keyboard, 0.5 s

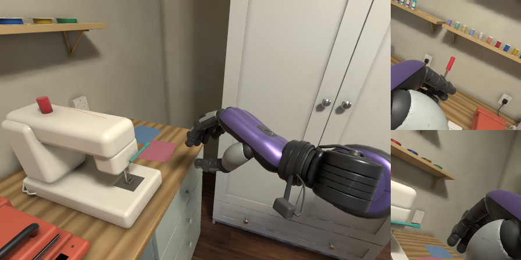R 10 330 462, -63 67 40, -30 -68 67, 35, tips 26 51 218, 37 113 219, 7 113 219, -22 114 213, -48 117 191. L -138 116 -95, -27 54 80, 95 3 30, 168, tips 26 19 216, 37 -182 218, 7 -183 219, -22 -184 213, -49 -181 180. Camera 494, 1 49 87, 100 -1 0

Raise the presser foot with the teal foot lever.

R> a27 f21 s13 i4 x1
